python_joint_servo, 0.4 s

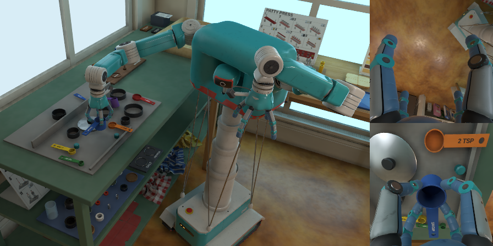R joints 64 40 -47 68 69 -97 -33, 571 -274 94, 0 0 -100, 40 92 0, 44, tips 0 -28 123, 28 0 123, 0 29 122, -29 0 122. L joints 88 80 -54 98 -72 112 -47, 423 371 366, 1 0 -100, 1 -100 0, 126, tips 0 73 123, 73 0 123, 0 -73 123, -73 0 123. Torso joints 476. Base. Camera 1219 820 987, -60 -55 -58, -71 70 7
right.servo_j([1.115, 0.700, -0.828, 1.182, 1.200, -1.692, -0.580])
right.gripper.move(0.044)
right.move_thumb(0.000, -0.028, 0.123)
right.move_index(0.028, 0.000, 0.123)
right.move_middle(0.000, 0.029, 0.122)
right.move_ring(-0.029, 0.000, 0.122)
left.servo_j([1.541, 1.396, -0.941, 1.703, -1.251, 1.963, -0.816])
left.gripper.move(0.126)
left.move_thumb(0.000, 0.073, 0.123)
left.move_index(0.073, 0.000, 0.123)
left.move_middle(0.000, -0.073, 0.123)
left.move_ring(-0.073, 0.000, 0.123)
torso.move(0.476)
base.move(0.000, 0.000, 0.000)

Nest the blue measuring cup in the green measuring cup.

right.servo_j([1.053, 0.843, -0.735, 1.371, 1.243, -1.784, -0.285])
right.gripper.move(0.029)
right.move_thumb(0.000, -0.019, 0.120)
right.move_index(0.016, 0.000, 0.118)
right.move_middle(0.000, 0.017, 0.118)
right.move_ring(-0.016, 0.000, 0.118)
